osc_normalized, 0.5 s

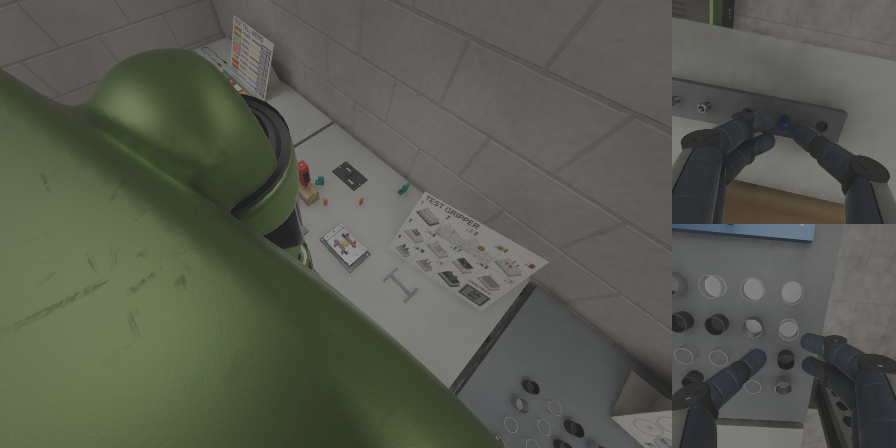R 250 -689 184, 0 0 -100, -99 -17 0, 30, tips 0 -24 146, 12 23 146, -12 23 146. L 237 617 33, -4 -6 -100, -9 99 -5, 13, tips 0 16 145, 12 -15 146, -12 -15 147. Base. Camera 73 46 930, 29 33 -90, 75 -66 0

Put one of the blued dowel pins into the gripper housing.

[0.000, 0.000, 0.000, 0.000, 0.000, 0.000, 0.52, 0.000, 0.000, 0.000, 0.000, 0.000, 0.000, 0.000, 0.000, 0.000, 0.001, 0.002, 0.000, 0.000, 0.000, 0.000, 0.96, 0.000, -0.035, 0.000, 0.000, 0.033, 0.000, 0.000, 0.048, -0.006, 0.000, 0.000, 0.000]
